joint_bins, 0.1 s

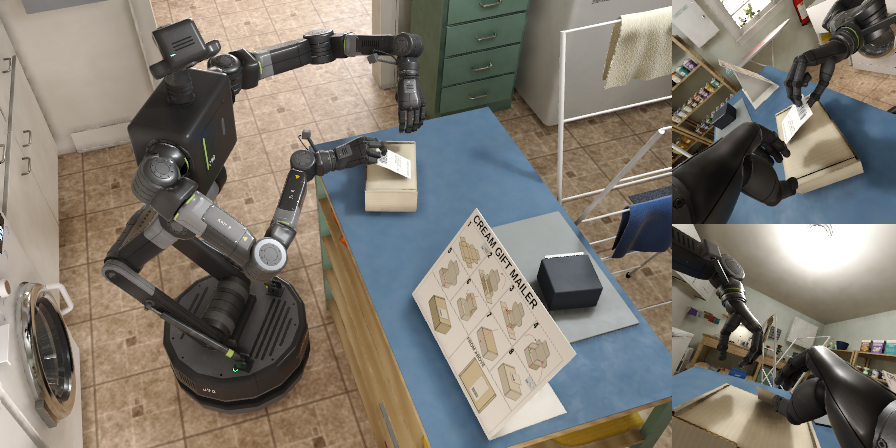R joints 60 11 -80 108 -24 -62 92, 489 164 145, 61 54 -58, 63 11 77, 13, tips 15 33 124, 24 61 126, 6 61 126, -10 40 66, -21 39 60. L joints 81 53 -61 74 109 -84 -48, 531 297 152, -5 -5 -100, -35 94 -3, 30, tips 15 -24 124, 21 -69 126, 4 -69 126, -12 -70 122, -27 -72 109. Torso joints 277. Base. Camera 814 -1251 1412, -21 65 -73, 96 27 -4

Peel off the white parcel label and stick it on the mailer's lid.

126 128 126 128 124 128 129 37 127 127 129 128 128 128 128 128 128 128 128 128 128 128 128 131 121 122 129 127 135 134 80 128 128 128 128 128 128 128 128 128 128 128 128 128 128 128 127 128 128 128
